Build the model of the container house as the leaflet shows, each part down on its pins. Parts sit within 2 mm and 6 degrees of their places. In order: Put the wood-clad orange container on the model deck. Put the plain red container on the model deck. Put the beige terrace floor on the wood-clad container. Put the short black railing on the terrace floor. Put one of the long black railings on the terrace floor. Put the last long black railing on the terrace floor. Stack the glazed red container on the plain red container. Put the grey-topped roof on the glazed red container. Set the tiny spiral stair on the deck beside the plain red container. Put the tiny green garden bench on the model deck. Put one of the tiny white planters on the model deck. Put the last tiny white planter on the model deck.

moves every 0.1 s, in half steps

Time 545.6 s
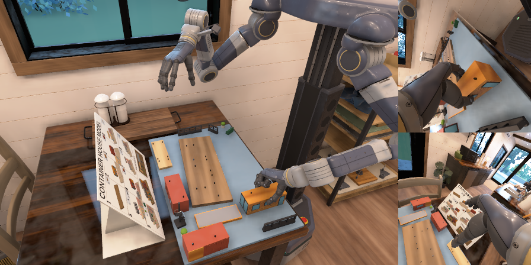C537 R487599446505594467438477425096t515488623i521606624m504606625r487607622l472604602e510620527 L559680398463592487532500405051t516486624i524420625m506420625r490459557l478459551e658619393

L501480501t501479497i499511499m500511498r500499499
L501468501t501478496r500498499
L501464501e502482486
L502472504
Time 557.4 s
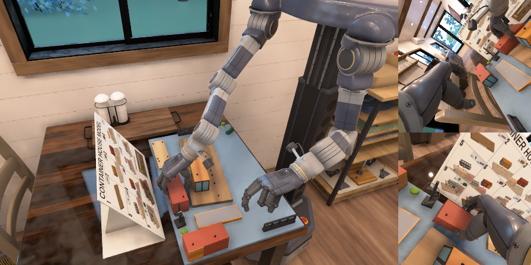C537 R481678403500600500405500468054t515512625i524580625m506580625r490540566l478539560e526619489 L544652363469590470592536513068t516495625i524412626m506412626r490460566l478461559e631646432

R500512503t500503500i500499500m500495500
R500508503t500510499i499495500m500496499r500500499l501500499
Rt501522496i499488498m500489497r500500497l501500497
Rt502533492i498483497m500485495
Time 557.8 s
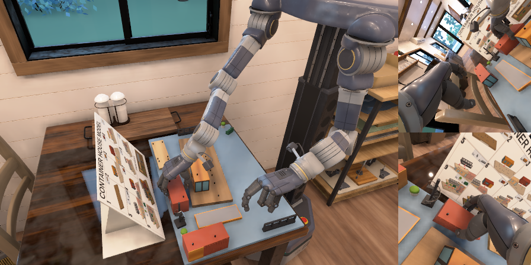C537 R481679403500600500405500468051t515513624i524579625m506579625r490540564l479539558e526619488 L544652363469590470592536513068t516495625i524412626m506412626r490460566l478461559e631646432

R502500504t502531493i499484497m500485496r500500497
Rt502531493i499483497m500484496r500500497l501500498
Rt502529494i499484498m500485497l501500498
Rt502526495i499485498m499486497r500500497l500500498
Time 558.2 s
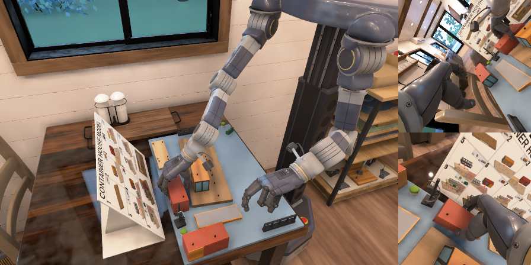C537 R481679403500600500405500468050t515514624i524579625m507579625r490540561l479539555e526619488 L544652363469590470592536513068t516495625i524412626m506412626r490460566l478461559e631646432

Rt502523496i499487499m499487498r500500497l500500498
Rt502521497i499488499m499489498l500500498
Rt501519497i499489499m500490498r500501497l500501498
Rt501517498i499491499m500491498l500501498
Rt501516498m500492498
R500498503i499492499r499501499l500501499
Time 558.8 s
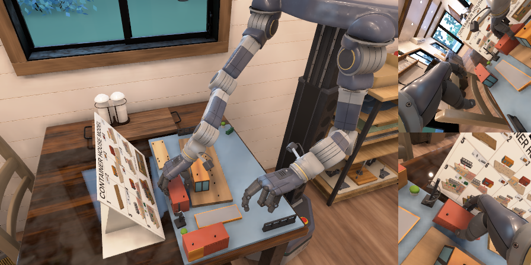C537 R481679403500600500405500468051t515512625i524578626m506578625r491541557l479540552e526619488 L544652363469590470592536513068t516495625i524412626m506412626r490460566l478461559e631646432

R500490503t501517498i499491499
R500480503t501518497r499502499l500501499
R500468500t501519497m500491498
R501462501
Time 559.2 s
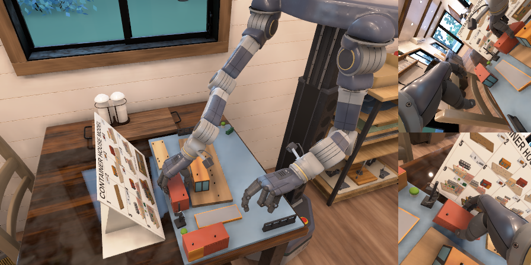C537 R481676403500600500405500468051t515512624i524578626m506578625r490543556l478542551e525619489 L544652363469590470592536513068t516495625i524412626m506412626r490460566l478461559e631646432

R501470501i499490498
R501482501
hold
Rt501521497
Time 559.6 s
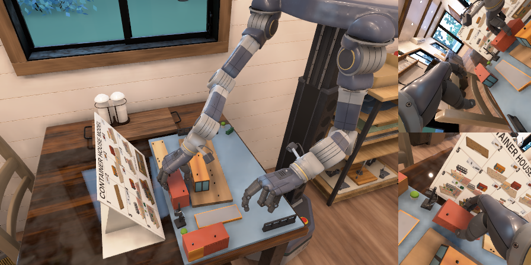C537 R481672403500600500405500468051t515512624i524578625m507578625r490543556l478542551e525619489 L544652363469590470592536513068t516495625i524412626m506412626r490460566l478461559e631646432

R500496503i499490499m499490498
hold
R500494503
R502482504500498500500
R502466507500494500500
